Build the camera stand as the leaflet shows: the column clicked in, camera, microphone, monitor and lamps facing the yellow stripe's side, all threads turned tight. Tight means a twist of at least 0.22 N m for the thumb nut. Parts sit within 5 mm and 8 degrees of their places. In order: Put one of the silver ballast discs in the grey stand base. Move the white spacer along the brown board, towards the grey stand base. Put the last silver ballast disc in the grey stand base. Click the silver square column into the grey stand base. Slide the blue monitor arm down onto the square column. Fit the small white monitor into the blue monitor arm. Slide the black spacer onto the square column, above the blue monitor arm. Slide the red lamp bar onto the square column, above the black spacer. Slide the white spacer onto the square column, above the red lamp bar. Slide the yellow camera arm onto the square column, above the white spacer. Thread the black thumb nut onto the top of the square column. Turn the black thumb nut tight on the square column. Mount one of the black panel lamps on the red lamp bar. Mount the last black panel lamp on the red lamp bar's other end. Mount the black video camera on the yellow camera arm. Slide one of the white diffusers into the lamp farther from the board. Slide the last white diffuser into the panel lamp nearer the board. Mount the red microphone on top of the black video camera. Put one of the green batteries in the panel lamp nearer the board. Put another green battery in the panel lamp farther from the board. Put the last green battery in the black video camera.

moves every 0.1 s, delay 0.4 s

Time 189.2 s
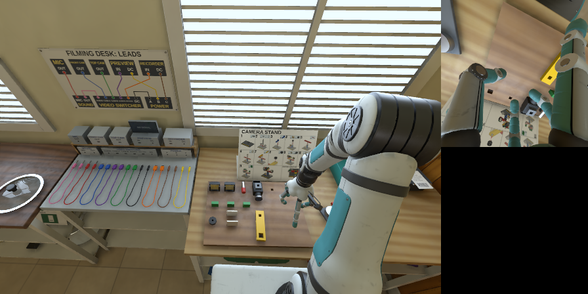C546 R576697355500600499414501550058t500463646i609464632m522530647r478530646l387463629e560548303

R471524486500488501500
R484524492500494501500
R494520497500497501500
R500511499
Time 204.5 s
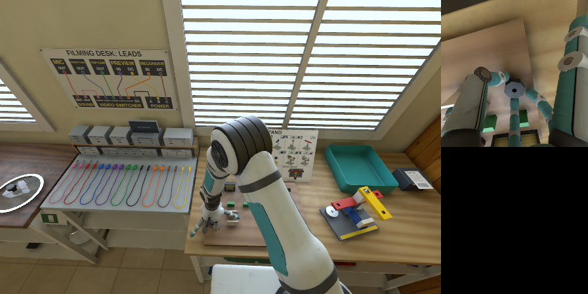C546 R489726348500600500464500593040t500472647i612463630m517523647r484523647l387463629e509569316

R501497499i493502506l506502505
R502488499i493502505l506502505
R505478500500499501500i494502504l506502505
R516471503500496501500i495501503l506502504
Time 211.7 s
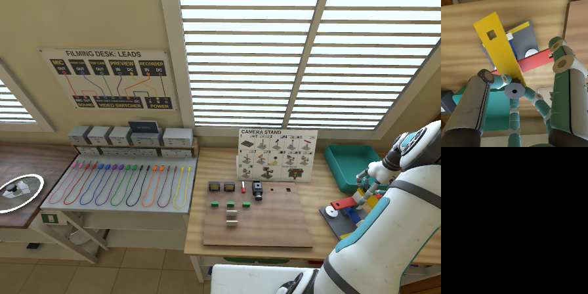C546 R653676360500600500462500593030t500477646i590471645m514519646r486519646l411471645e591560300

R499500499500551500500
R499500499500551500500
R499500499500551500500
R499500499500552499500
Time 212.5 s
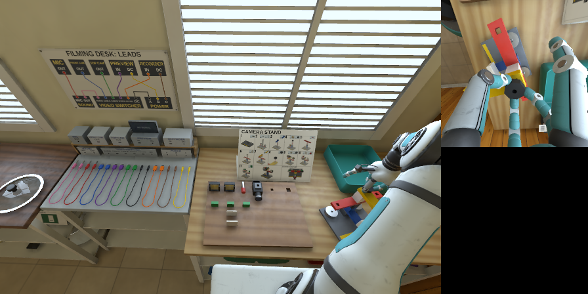C546 R653676360500600500587500549030t500477646i590471645m514519646r486519646l411471645e591560300

R499500499500551500500
R499500499500552500500
R499500499500552500500
R499500499500551500500m492492495r506493496
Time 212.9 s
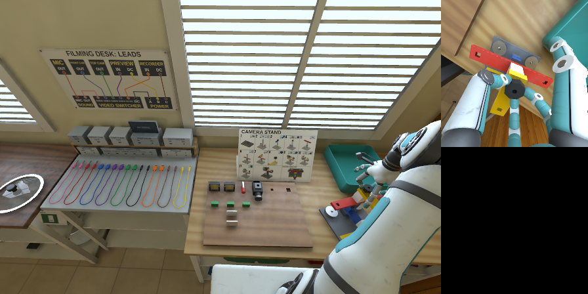C546 R653676360500600500594500465030t500477646i590471645m514519646r486519646l411471645e591560300

R499500499500551500500
R499500499500551500500
R499500499500551500500
R499500499500552500500
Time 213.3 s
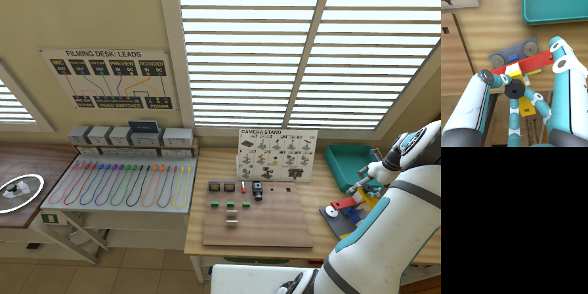C546 R653676360500600500542500409030t500477646i590471645m514519646r486519646l411471645e591560300

R499500499500544499500
R499500499500523499500
R499500499500507500500
hold
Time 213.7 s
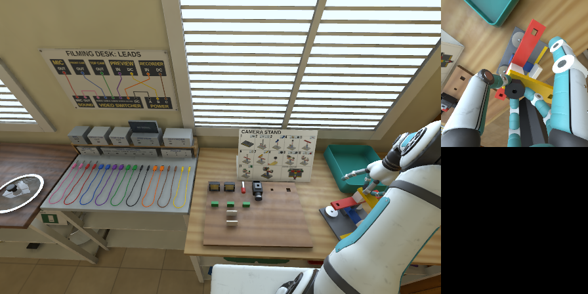C546 R653676360500600500468500405030t500477646i590471645m514519646r486519646l411471645e591560300

hold
R499500499500499500500t500506497m495495497r504495498
R499500499500497500500t500501500m499499500r501499500
R499500499500493500500t500499500m500501500r500501500
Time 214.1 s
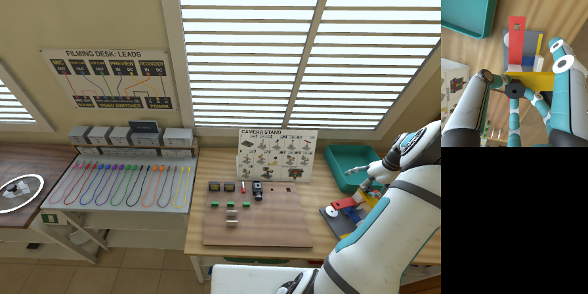C546 R653676360500600500440500420030t500477646i590471645m514519646r486519646l411471645e591560300

R499500499500486500500m501500500r500501500
R499500499500470500500t500499500m501500500
R499499499500456500500m501501500r500501500
R500498499500450500500t500497499m502503499r498503499
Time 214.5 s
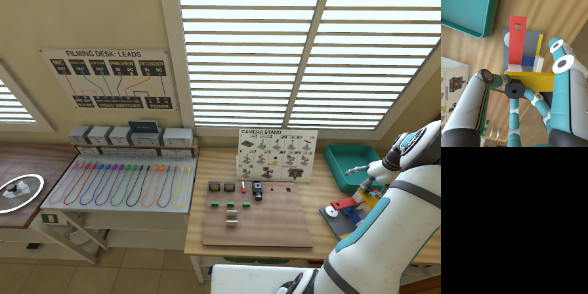C546 R653676360500600500443500418032t500476646i590471645m514520646r485519646l411471645e591560300

R500497499501448500500t500497499m502503499r498504499
R500498499501448500500t500497499
R499498499500448500500t500499500i505498497m501501500r500501500l494498497
R499498499500448500500t500499501i514495492r500501501l487496492
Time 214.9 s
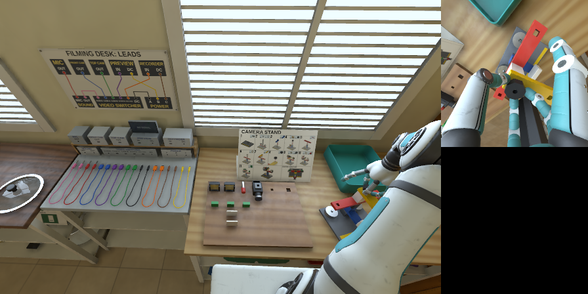C546 R653676360500600499491499400036t500475646i590471645m515521647r484520646l411471645e591560300

R499498499500448500500t500499501i516495490m501500501l487496492
R499499499500448500500i513496491l487496491
R499499499500448500500i510497492m500501501l489496491
R500499499500448500500i507497494l491497493
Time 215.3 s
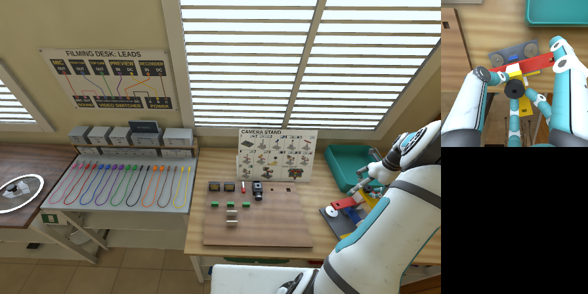C546 R653676360500600500565500424042t500472645i592470644m517524646r483523645l408470644e591560300

R500499499500449500500i505498496l493498494
R499499499500449500500i503499498
R499499499500448500500i502499498
R499498499500448500500i501500499
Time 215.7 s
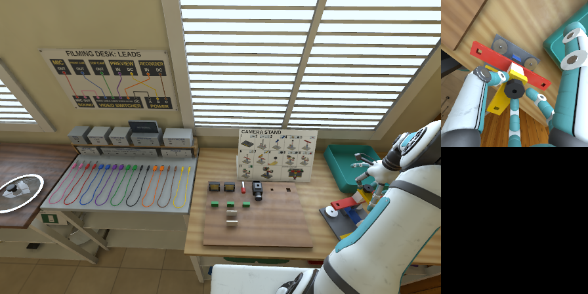C546 R653676360500600500599500483043t500471646i606466634m518524647r483524646l395466635e591560299

R499499499500448500500
R499499499500448500500
R499499499500448500500t500499500
R500499499500449500500
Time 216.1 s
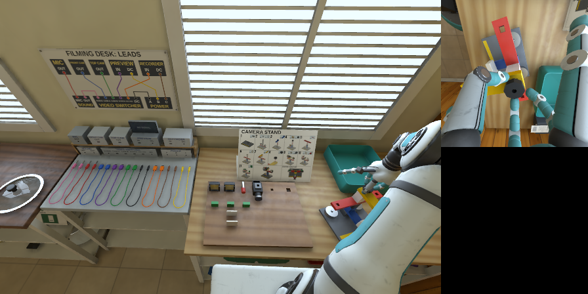C546 R653676360500600500575500566043t500471646i612463630m517525647r483524646l388464629e591560299

R500499499500449500500
R499499499500448500500
R499499499500448500500
R499499499500448500500
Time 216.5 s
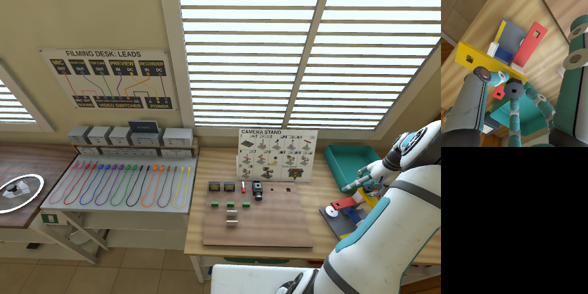C546 R653676360500600500506500600044t500470646i613464629m517525647r483524646l388464629e591560299

R499499499500448500500
R499499499500448500500
R499499499500449500500
R499499499501449500500
